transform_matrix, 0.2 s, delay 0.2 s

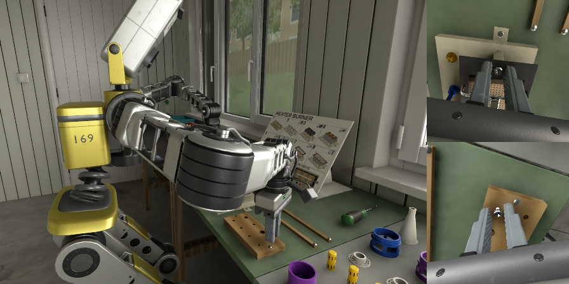R 336 -343 37, 0 0 -100, -85 -52 0, 17. L 366 115 84, 0 0 -100, 100 -8 0, 17. Base. Camera -6 -779 398, 38 89 -23, 92 -39 -1
right matrix: 0.522 -0.853 0.004 0.336 -0.853 -0.522 -0.001 -0.343 0.003 -0.003 -1.000 0.037; gripper: 0.017
left matrix: 0.076 0.997 -0.005 0.366 0.997 -0.076 -0.003 0.115 -0.003 -0.005 -1.000 0.084; gripper: 0.017
base: 0.000 0.000 0.000

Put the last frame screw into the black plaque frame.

right matrix: 0.521 -0.854 0.004 0.336 -0.854 -0.521 -0.004 -0.343 0.005 -0.002 -1.000 0.036; gripper: 0.000
left matrix: 0.067 0.998 -0.005 0.366 0.998 -0.067 -0.003 0.115 -0.003 -0.005 -1.000 0.084; gripper: 0.000
